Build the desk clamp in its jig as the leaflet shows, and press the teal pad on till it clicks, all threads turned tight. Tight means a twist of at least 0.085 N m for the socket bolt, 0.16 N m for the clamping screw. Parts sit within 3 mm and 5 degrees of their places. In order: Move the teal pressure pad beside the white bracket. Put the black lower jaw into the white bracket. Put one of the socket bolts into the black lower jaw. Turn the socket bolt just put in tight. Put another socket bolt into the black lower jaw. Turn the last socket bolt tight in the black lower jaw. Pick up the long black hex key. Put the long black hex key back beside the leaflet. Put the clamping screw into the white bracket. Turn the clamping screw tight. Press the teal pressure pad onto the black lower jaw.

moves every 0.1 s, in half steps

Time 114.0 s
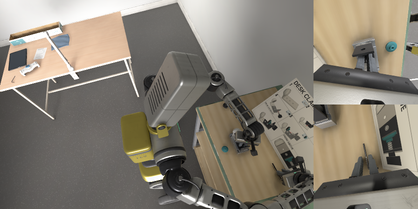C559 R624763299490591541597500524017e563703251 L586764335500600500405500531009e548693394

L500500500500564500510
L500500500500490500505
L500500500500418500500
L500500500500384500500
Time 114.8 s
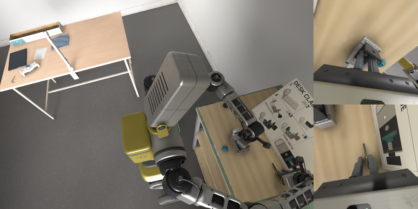C559 R624763299490591541597500524017e563703251 L586764335500600500428500431014e548694394

L498500501500436500487
L500500500500510500500
L503500501500582500500
L502500499500616500500
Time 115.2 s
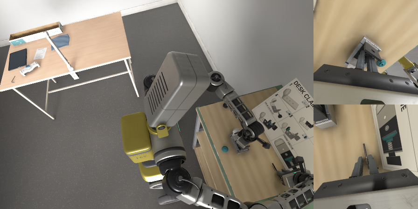C559 R624763299490591541597500524017e563703251 L586764335499600500414500448009e547694394

L502500499499620498500
L502500499499620498500
L502500499500618500500
L499500498500598500500
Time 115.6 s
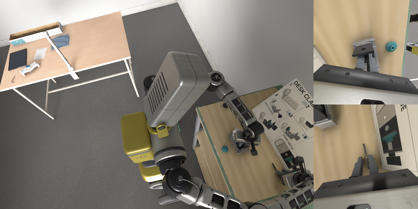C559 R624763299490591541597500524017e563703251 L586764335500600500405500531009e548694394

L499500498500562500510
L500500500500490500505
L500500500500420500500
L500502500500384500500
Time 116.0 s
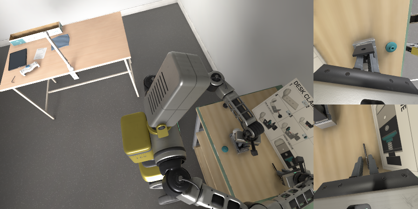C559 R624763299490591541597500524017e563703251 L586764335500600500401500510014e548694394

L500502500500378500500
L498500501500380500500
L500500500500384500500
L500500500500402500500
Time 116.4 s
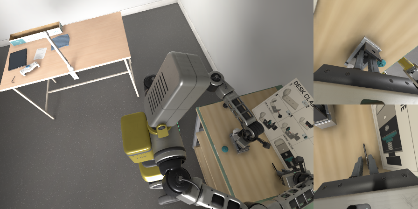C559 R624763299490591541597500524017e563703251 L586764335500600500427500431014e547694394

L500500500500436500486
L500500500500510500500
L501500502500580500500
L501500502500616500500
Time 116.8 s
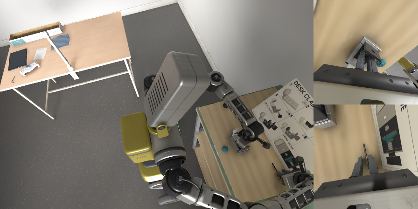C559 R624763299490591541597500524017e563703251 L586764335500600500415500448009e547694394

L500500500500622500500
L502500499500622500500
L500500500500616500500
L500500500500596500500
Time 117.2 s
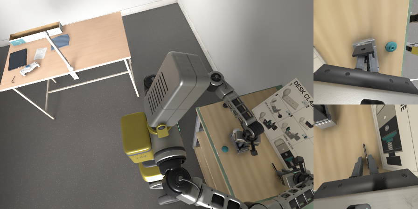C559 R624763299490591541597500524017e563703251 L586764335500600500405500531009e547694394

L500500500500572500500
L500500500500540500500
hold
hold
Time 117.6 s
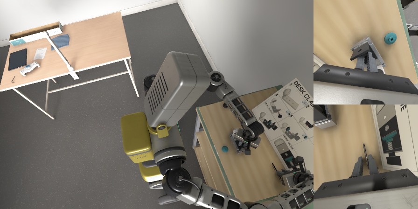C559 R624763299490591541597500524017e563703251 L586764335500600500416500554009e548694394

hold
L500500500500450500510
L500500500500400500505
L502500499500380500500
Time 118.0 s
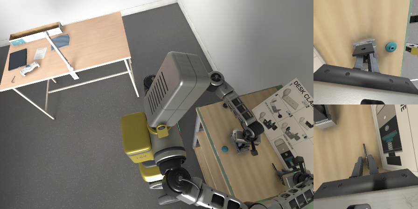C559 R624763299490591541597500524017e563703251 L586764335500600500400500510014e547694394

L500500500500380500500
L500500500500380500500e500494500
L498500501500382500500
L500500500500402500500
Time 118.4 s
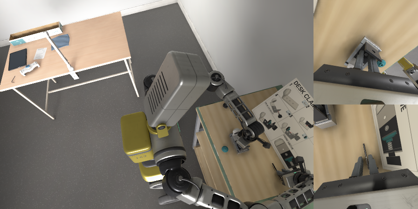C559 R624763299490591541597500524017e563703251 L586764335500600500428500431014e548694394

L500502500500438500486
L500500500500512500500
L501500502500580500500
L501500502500614500500
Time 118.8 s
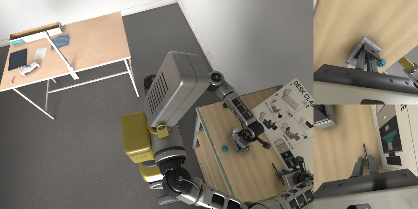C559 R624763299490591541597500524017e563703251 L586764335500600500415500448009e548694394

L500500500502620499500
L500500500500622500500
L500500500500618500500
L502500499500598500500
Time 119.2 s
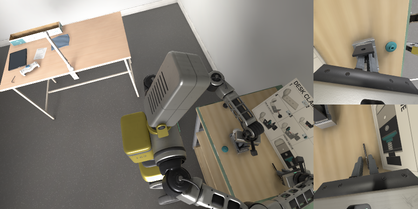C559 R624763299490591541597500524017e563703251 L586764335500600500405500531009e548694394

L502500499500572500510
L500500500500540500505
hold
hold
